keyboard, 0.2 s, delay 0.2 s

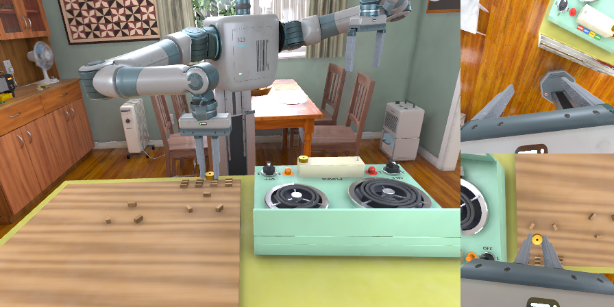R -78 385 751, 0 100 0, -99 0 14, 26. L 475 178 1143, 0 100 0, -88 0 -47, 128. Base. Camera 507, -2 40 92, 100 5 0

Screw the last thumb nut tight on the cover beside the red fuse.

R> d47 r4 w7 q8 x25
